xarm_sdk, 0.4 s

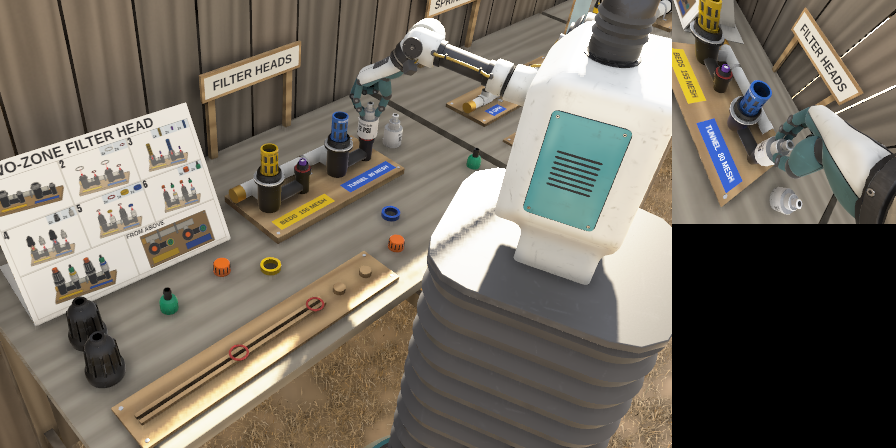R 470 -483 155, -1 0 -100, 97 23 -1, 20, tips 15 30 124, 25 64 125, 7 67 126, -10 40 61, -21 40 55. Base. Camera -16 839 987, 29 -70 -65, -90 -43 6
arm.set_servo_cartesian([470.1, -483.0, 155.4, -179.5, 0.2, 103.1])
arm.set_gripper_position(177)
arm.move_thumb(14.9, 30.2, 124.0)
arm.move_index(24.6, 63.7, 125.0)
arm.move_middle(6.9, 66.7, 125.6)
arm.move_ring(-9.7, 39.9, 61.2)
arm.move_little(-20.6, 39.6, 54.8)
base.move(0.0, 0.0, 0.0)

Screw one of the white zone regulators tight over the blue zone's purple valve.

arm.set_servo_cartesian([471.3, -484.8, 155.7, -179.6, 0.3, 61.0])
arm.set_gripper_position(49)
arm.move_thumb(18.3, 56.5, 113.4)
arm.move_index(21.6, 50.3, 120.2)
arm.move_middle(5.7, 49.8, 118.7)
arm.move_ring(-9.7, 39.9, 58.2)
arm.move_little(-20.6, 39.6, 52.8)
